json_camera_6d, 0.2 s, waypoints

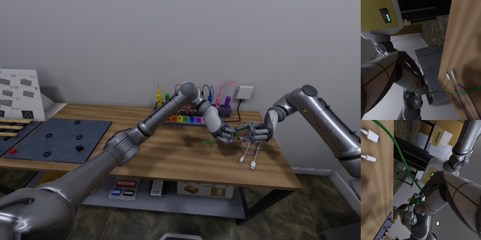R 236 53 516, -97 13 22, -8 67 -74, 15, tips 15 28 134, 16 73 136, 7 47 80, -11 44 71. L 213 64 531, 88 39 27, 8 -68 73, 3, tips 18 -38 122, 19 -65 123, 7 -49 68, -11 -46 60. Base. Head 4 42. Camera 556, 0 -74 -68
{"right": {"position": [0.236, 0.053, 0.516], "rotation": [0.242, 0.729, 0.640, -0.075, 0.671, -0.737], "gripper": 0.015, "thumb": [0.015, 0.028, 0.134], "index": [0.016, 0.073, 0.136], "middle": [0.007, 0.047, 0.080], "ring": [-0.011, 0.044, 0.071]}, "left": {"position": [0.213, 0.064, 0.531], "rotation": [-0.466, 0.625, 0.626, 0.076, -0.677, 0.732], "gripper": 0.003, "thumb": [0.018, -0.038, 0.122], "index": [0.019, -0.065, 0.123], "middle": [0.007, -0.049, 0.068], "ring": [-0.011, -0.046, 0.060]}, "base": [0.000, 0.000, 0.000], "head": [0.074, 0.737]}

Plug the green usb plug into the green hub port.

{"right": {"position": [0.229, 0.054, 0.517], "rotation": [0.244, 0.729, 0.639, -0.077, 0.672, -0.737], "gripper": 0.015, "thumb": [0.015, 0.029, 0.134], "index": [0.016, 0.073, 0.136], "middle": [0.007, 0.047, 0.080], "ring": [-0.011, 0.044, 0.071]}, "left": {"position": [0.213, 0.064, 0.531], "rotation": [-0.466, 0.625, 0.626, 0.076, -0.677, 0.732], "gripper": 0.000, "thumb": [0.017, -0.052, 0.116], "index": [0.021, -0.053, 0.116], "middle": [0.007, -0.048, 0.068], "ring": [-0.011, -0.046, 0.060]}, "base": [0.000, 0.000, 0.000], "head": [0.073, 0.737]}
